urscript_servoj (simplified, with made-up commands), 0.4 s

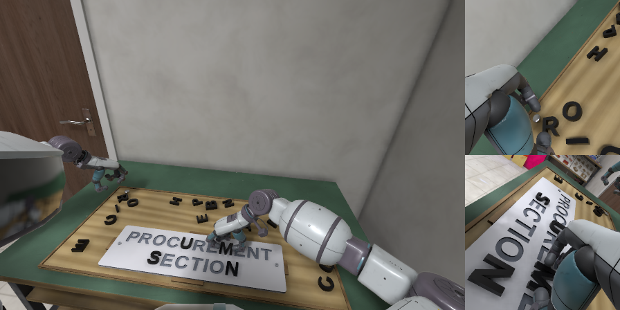R joints 69 65 -59 115 96 -61 -42, 566 -222 23, 0 0 -100, 14 99 0, 25, tips 24 27 134, 25 89 135, 9 56 78. L joints 102 57 -85 93 84 -52 2, 802 286 116, 0 0 -100, -83 56 0, 23, tips 24 -28 134, 25 -88 135, 9 -54 93. Torso joints 497. Base. Camera 28 -204 689, 89 -4 -46, -2 -100 5
right: servoj([1.2114, 1.1350, -1.0281, 2.0146, 1.6824, -1.0688, -0.7386])
right: rq_move(201)
right: set_thumb([0.024, 0.027, 0.134])
right: set_index([0.025, 0.089, 0.135])
right: set_middle([0.009, 0.056, 0.078])
left: servoj([1.7864, 1.0015, -1.4763, 1.6247, 1.4661, -0.9051, 0.0401])
left: rq_move(206)
left: set_thumb([0.024, -0.028, 0.134])
left: set_index([0.025, -0.088, 0.135])
left: set_middle([0.009, -0.054, 0.093])
set_torso([0.497])
set_base([0.000, 0.000, 0.0000])

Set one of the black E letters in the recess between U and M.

right: servoj([1.2239, 1.1383, -1.0179, 2.0230, 1.6911, -1.0846, -0.7269])
right: rq_move(194)
right: set_thumb([0.024, 0.025, 0.134])
right: set_index([0.025, 0.092, 0.135])
right: set_middle([0.009, 0.055, 0.085])
left: set_thumb([0.024, -0.027, 0.134])
left: set_middle([0.009, -0.055, 0.092])
set_base([0.000, 0.000, -0.0002])
